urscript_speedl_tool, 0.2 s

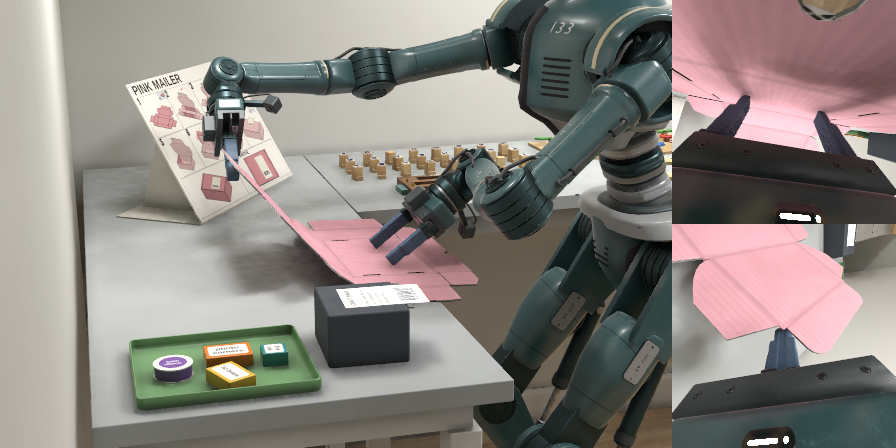R -186 436 1874, 12 67 -73, 16 -74 -66, 0. L 75 565 1835, -78 60 -20, 25 0 -97, 90. Base. Camera 1384, -1 27 96, 100 2 0

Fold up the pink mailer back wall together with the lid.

speedl(in_tool([0.165, 0.083, -0.081, -0.01, 0.16, -0.02]), a=5) # right
rq_move(255) # right
speedl(in_tool([0.000, 0.000, 0.000, 0.00, 0.00, 0.00]), a=5) # left
rq_move(46) # left
set_base([0.000, 0.000, 0.00])
